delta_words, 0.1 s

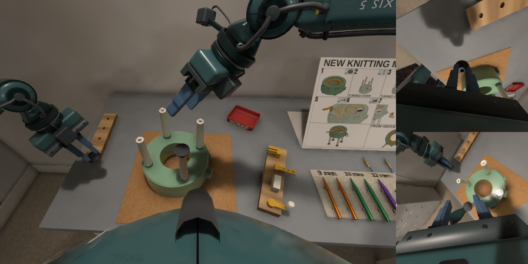R -29 251 288, -60 80 1, 53 40 75, 51. L -298 436 303, 32 95 -1, 56 -18 81, 16. Base. Head 0 49. Camera 552, 0 75 66, 100 0 0

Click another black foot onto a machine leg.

R right 4 up 15 away 16 tipnear 1 cw 1 tipleft 16 open 2 L right 39 up 43 away 8 tipaway 1 cw 1 tipright 14 close 7 B500500500
